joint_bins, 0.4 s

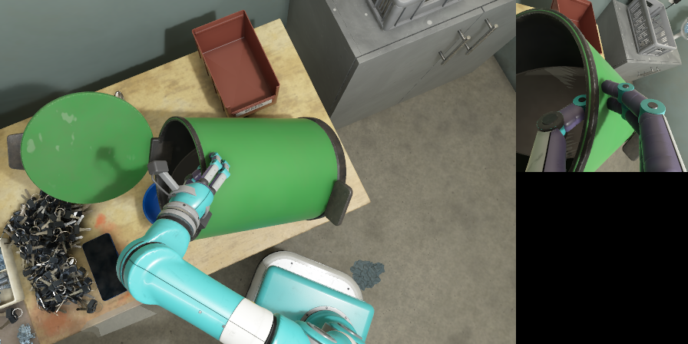R joints -80 16 64 -86 105 85, 306 365 378, 81 3 -58, 44 -67 59, 0, tips 0 -7 121, 10 6 122, -10 10 122. Torso joints 402. Camera 198 233 1041, 18 8 -98, 37 -93 0

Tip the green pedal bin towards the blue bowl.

122 137 121 117 137 125 0 128 128 128 128 128 128 128 128 128 128
